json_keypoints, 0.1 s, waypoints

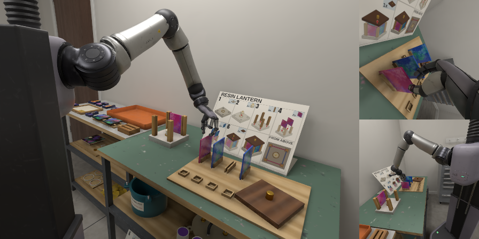R 280 -519 135, -20 17 -97, -64 -77 0, 22, tips 13 22 104, 20 57 105, 6 57 105, -9 34 56. Base. Camera -489 -350 438, 95 -6 -31, -5 -100 4
{"arm": {"points": [304.1, -539.1, 251.0, 294.1, -502.8, 135.1, 266.8, -535.3, 135.1], "thumb": [12.8, 21.8, 104.4], "index": [19.9, 56.9, 105.0], "middle": [5.5, 56.8, 105.2], "ring": [-8.7, 34.0, 55.6]}, "base": [0.0, 0.0, 0.000]}

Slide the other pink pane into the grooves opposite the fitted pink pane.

{"arm": {"points": [304.4, -538.9, 223.0, 293.8, -503.1, 107.1, 267.2, -535.1, 107.1], "thumb": [13.0, 22.2, 104.4], "index": [19.3, 57.1, 105.0], "middle": [5.5, 56.9, 105.1], "ring": [-8.7, 33.2, 55.3]}, "base": [0.2, 0.0, 0.000]}
